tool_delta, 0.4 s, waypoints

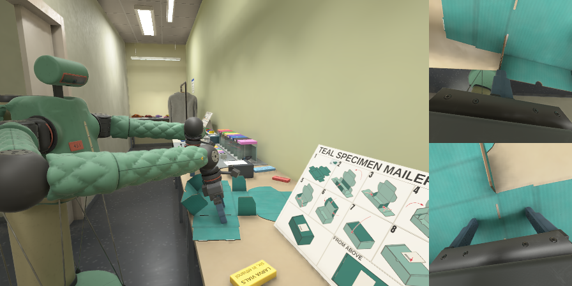R 25 387 788, 27 96 0, 2 0 -100, 104. L -102 315 1013, -6 100 0, 2 0 -100, 0. Base. Camera 404, 0 17 99, 100 1 0

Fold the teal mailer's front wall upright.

R494500518499507500501 L556502504500494500501
